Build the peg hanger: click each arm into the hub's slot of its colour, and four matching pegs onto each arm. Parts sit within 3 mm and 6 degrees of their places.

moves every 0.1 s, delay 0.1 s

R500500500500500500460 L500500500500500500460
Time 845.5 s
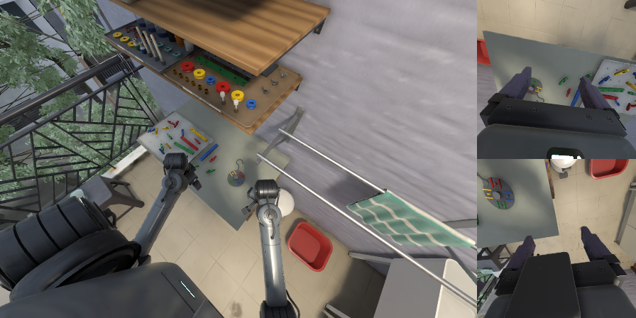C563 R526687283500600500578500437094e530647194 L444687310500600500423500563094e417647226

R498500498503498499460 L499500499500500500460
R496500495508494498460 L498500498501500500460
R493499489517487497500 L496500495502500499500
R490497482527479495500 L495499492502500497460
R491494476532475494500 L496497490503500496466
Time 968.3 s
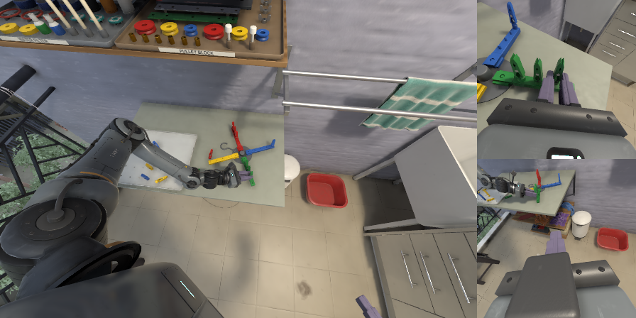C563 R588645209473543586595500530000e600541125 L518691319586544526529499404015e411604318

L500504500
hold
hold
hold
L499506500
L499512499
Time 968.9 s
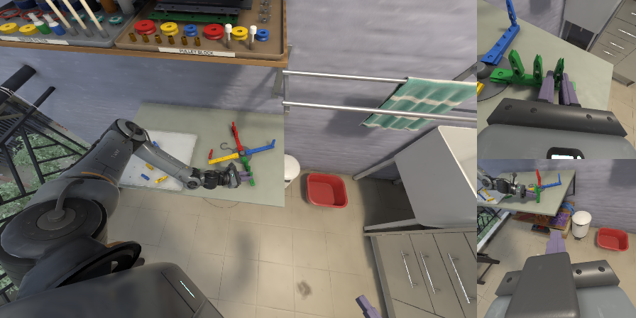C563 R588645209473543586595500530000e600541125 L518692320586544526529499404015e412605317

L498515498
L498517498
L497517499
L497516499
L498510499
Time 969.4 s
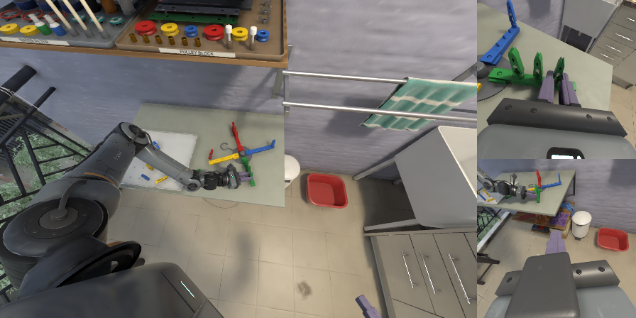C563 R588645209473543586595500530000e600541125 L518693320588540525529498404015e412607316

L499503499
L499502499
hold
hold
L499501499500500501513
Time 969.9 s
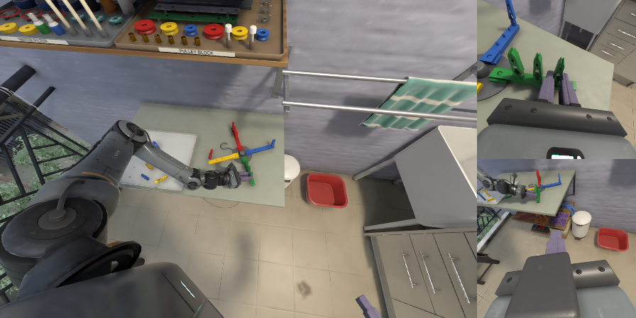C563 R588644209473543586595500530000e600541125 L518693320586544525529499404015e412605317

hold
hold
hold
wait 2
L499500500
L493497498
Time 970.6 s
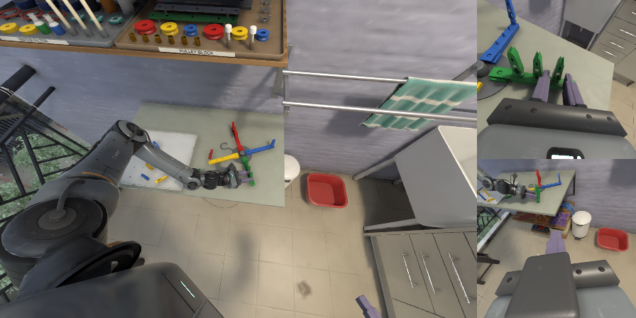C563 R588645209473543586595500530000e600541125 L518693319586544525529499404028e411605317

L484493498498499501500
L473488505488498505500
L464484515477498511500
L461487525469495516500e468449503
L460493529464492520500e480458502
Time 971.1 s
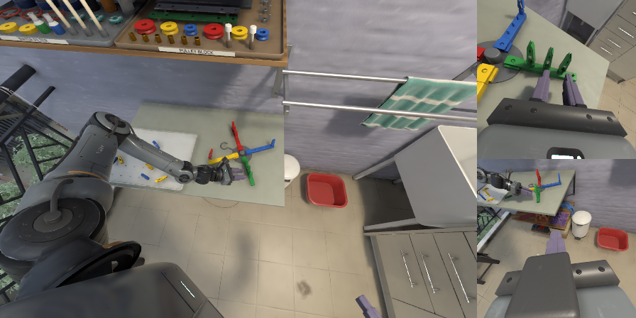C563 R588645209472543586595500530000e601541125 L502687325577562513536475410028e397588318

L460497531462489524500e493468504
L458499534463486528500e509478509
L459500535466484531500e526487515
L460501534470483533500e542492520
L465501530475483532500
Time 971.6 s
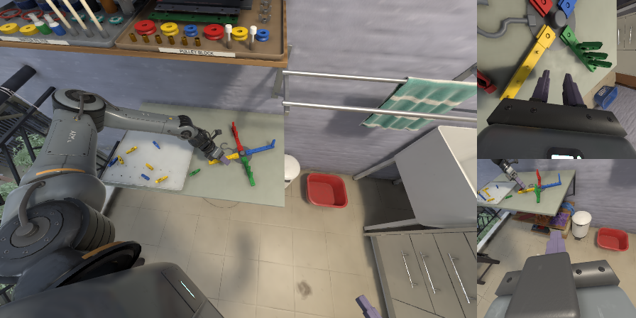C563 R588645209473543586595500530000e600541125 L480687342537590478575456450028e405577324

L469501526480485530500
L473502522485487527500
L478503519489489524500
L483504515492492520500
L487505511495494516500
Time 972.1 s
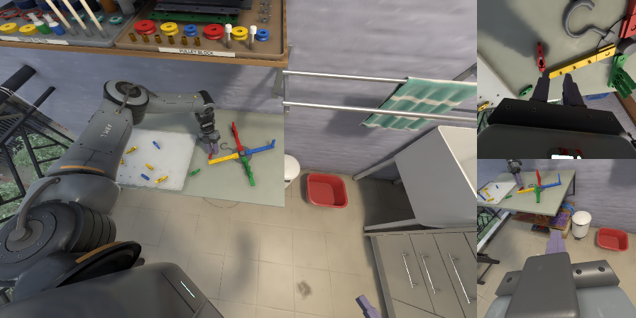C563 R588645209473543586595500530000e600541125 L466688353505591458596485478028e434581329

L491506507497495511500
L494506504498497508500
L496505502
L499505500500500502500
hold
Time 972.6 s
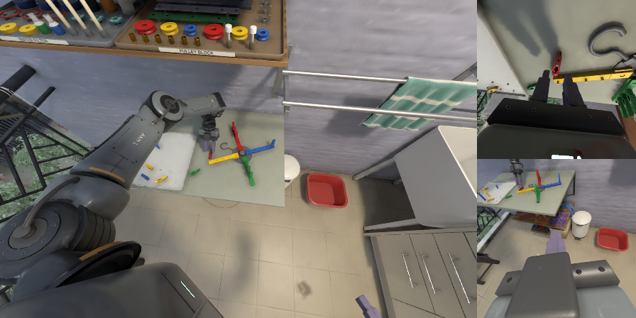C563 R588645209473543586595500530000e600541125 L462691355493589454599499484028e447587327

L500501500
hold
hold
hold
L500506497
L499511495499500500500
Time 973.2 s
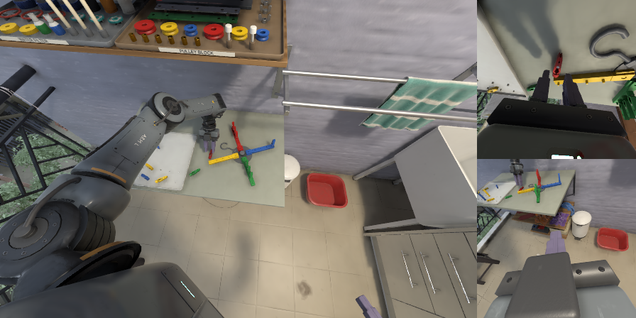C563 R588645209473543586595500530000e600541125 L462692355493589454599500484028e447588327

L498514493
L499514493
L499510495
L500505498
L500502500
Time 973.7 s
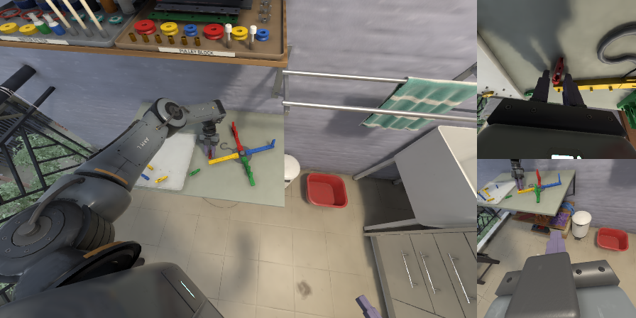C563 R588645209473543586595500530000e600541125 L462698352493588453599500484028e447591326

hold
hold
L500500500500500501472
hold
L500500500500500500500
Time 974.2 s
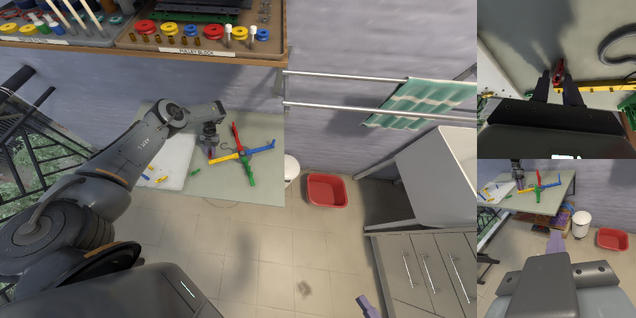C563 R588645209473543586595500530000e600541125 L462698352492588453599500484028e448592325

hold
hold
hold
hold
hold
L500496500
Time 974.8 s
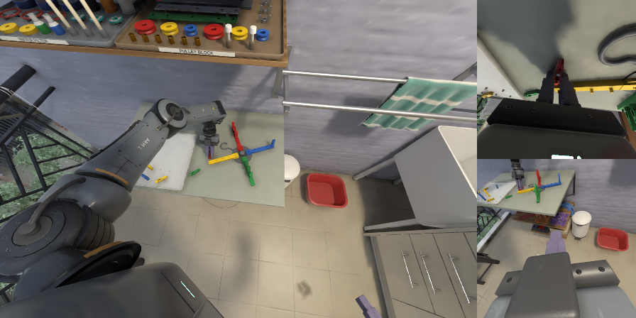C563 R588645209473543586595500530000e600541125 L462698352492588453599500484015e448592325

L500490500
L503485502502502495500
L511482505504505487500
L519483510508510477500
L528487514514515469500
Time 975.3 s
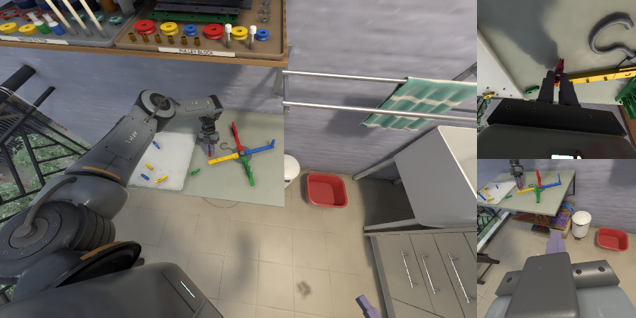C563 R588645209473543586595500530000e600541125 L466691354506591460595483475015e433582329

L532489516519517465500
L534491517523518464500
L534493518527517466500
L533493518530516468500e464506488
L532494518533515471500e475509489
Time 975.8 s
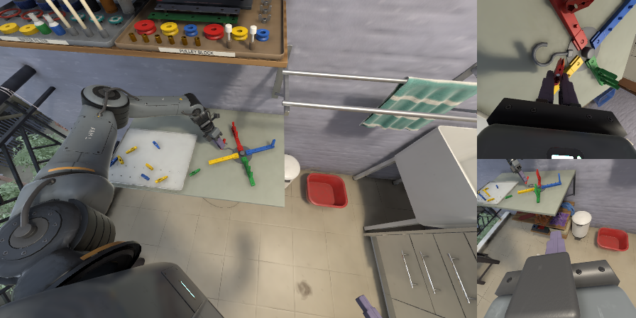C563 R588645209473543586595500530000e600541125 L485686364554584490558455432015e407581324

L531496518536513473500e484516490
L529498516536510476500e493522492
L526500515535508480500e505526495
L521503512529505485500e511528496
L514508508521502490500
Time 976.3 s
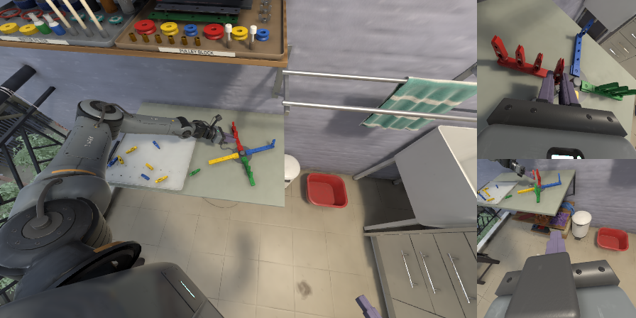C563 R588645209473543586595500530000e600541125 L498685372582554519531487406015e405592320

L507512504513501495500
L502511501
L501506500501500499500
L500502500
hold
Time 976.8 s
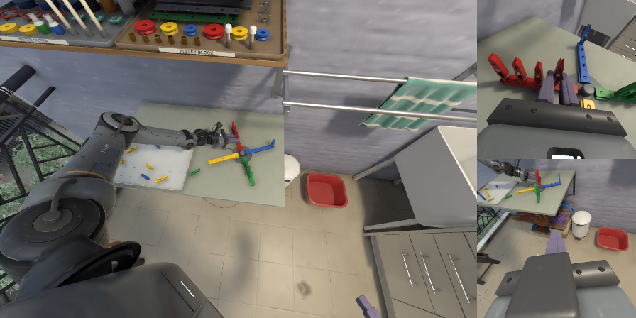C563 R588645209473543586595500530000e600541125 L501689374586544526529500404015e409599319

L500501499
hold
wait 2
L500502500499500500500
L501504500
L501505500
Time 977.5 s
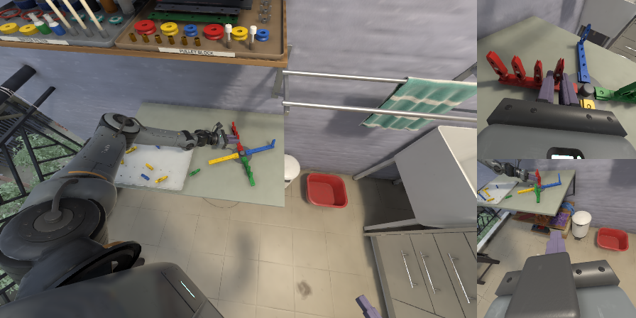C563 R588645209473543586595500530000e600541125 L501690374586545526529499404015e409599319

L500505500500499500500
L500505500
L500504500
L500502500
hold
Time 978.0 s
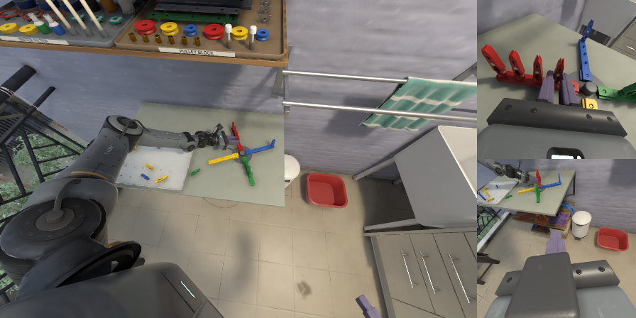C563 R588645209473543586595500530000e600541125 L501692374585545527530499405015e410601319

hold
L500507500
L499513500
L498515498
L497518498
L497518498
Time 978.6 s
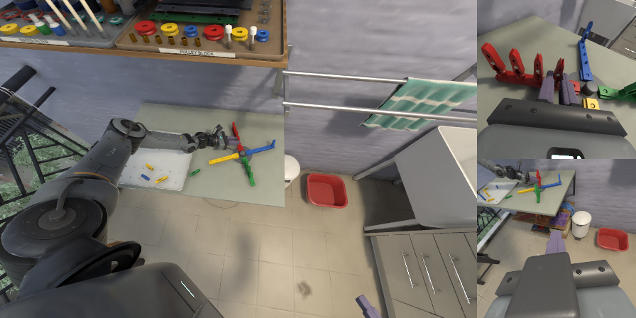C563 R588645209473543586595500530000e601541125 L502693374588541526529499404015e412604317

L497517498
L498510498498499505500
L498504498
L499502498
hold
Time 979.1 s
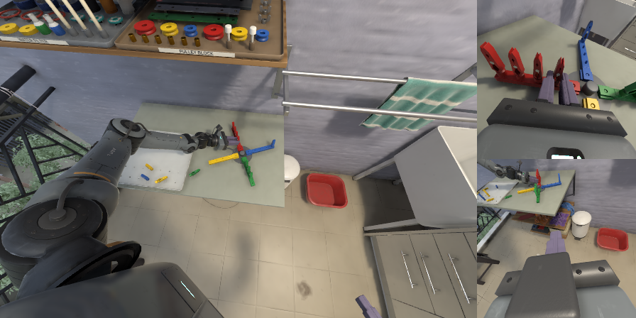C563 R588645209473543586595500530000e600541125 L502693374586543526530499405015e411602318

L499502499
hold
L499502499500500501513
hold
hold
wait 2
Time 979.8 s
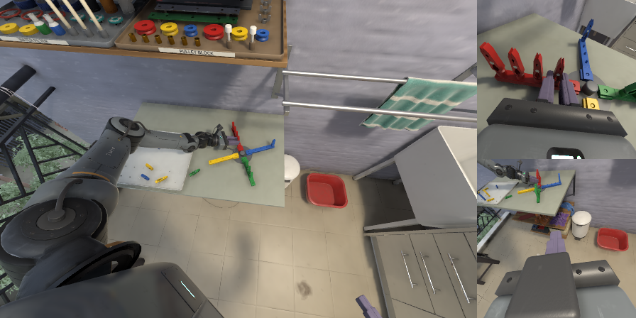C563 R588645209473543586595500530000e600541125 L502693374586544526530499405018e411602318

hold
L499499501
L492496499
L485492495499500501500
L476488489495500507500
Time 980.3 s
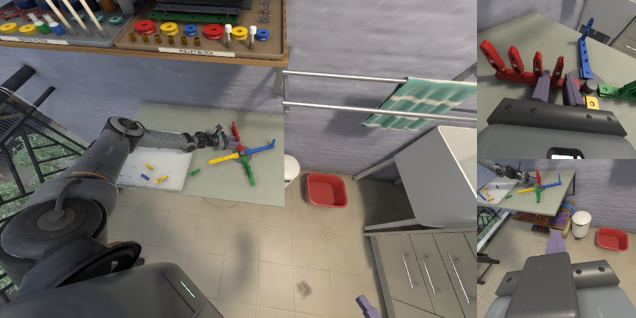C563 R588645209473543586595500530000e600541125 L498691372585545526530499405028e408600318

L469487482491500514500
L463489473485499522500
L459495464480499530500
L456498460479498535500
L455499460479497537500e503476506
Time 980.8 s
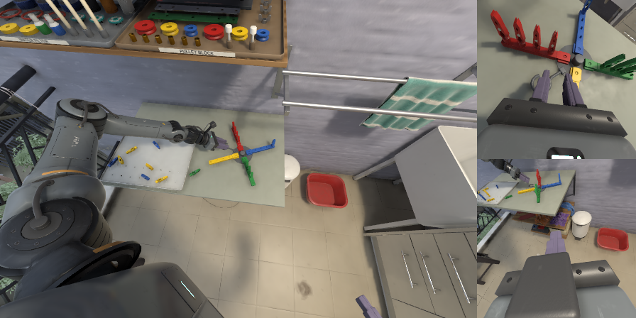C563 R588645209472543586595500530000e600541125 L480687359561578512535487407028e393579317

L452501458479495540500
L449501457480494544500
L450502457483495544500
L455503462486495540500
L463505469489496533500
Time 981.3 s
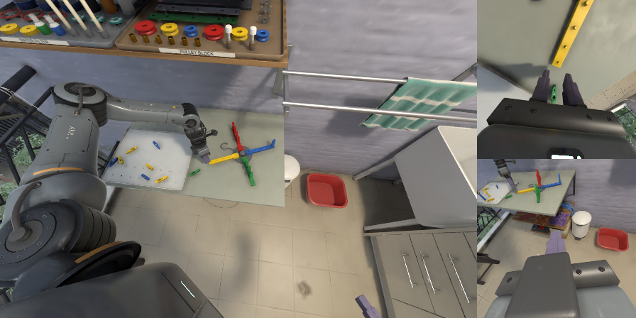C563 R588645209473543586595500530000e600542125 L454688336492598483553490416028e409576325

L471507476493497525500e538509509
L482508485496498516500
L491507493498499508500
L496504497
hold
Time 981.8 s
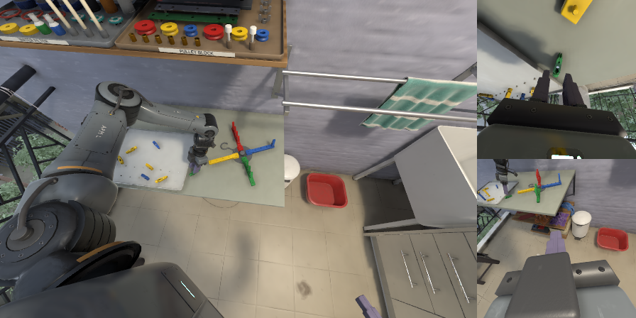C563 R588645209473543586595500530000e600541125 L443691327462588473559500419028e420580328

hold
hold
hold
L498506499
L496512497
L494514495
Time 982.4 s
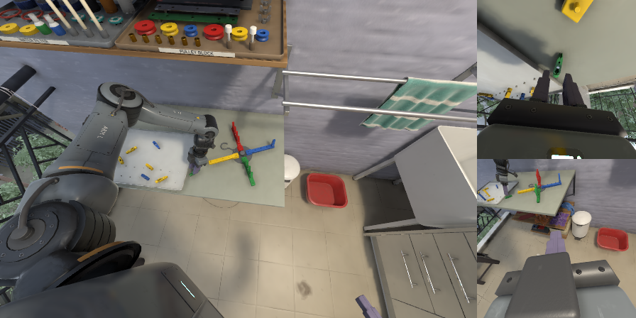C563 R588645209473543586595500530000e600541125 L442694326462588473559500419028e420581328

L494514495
L496510497
L498506498
hold
hold
